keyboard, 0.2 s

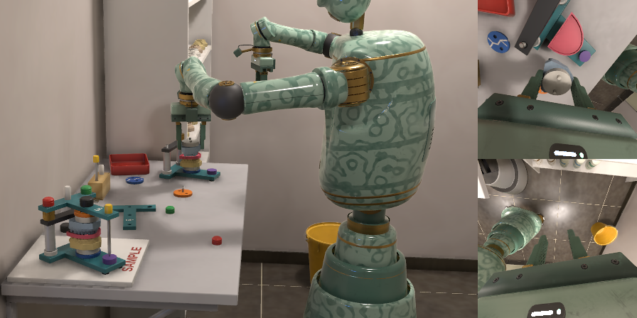R 90 446 2420, 1 100 -1, -27 1 96, 40. L -122 522 1951, 1 100 0, 99 -1 13, 53. Base. Camera 1486, 1 28 96, 100 -3 0

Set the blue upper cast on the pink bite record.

L> r2 w36 e14 x10
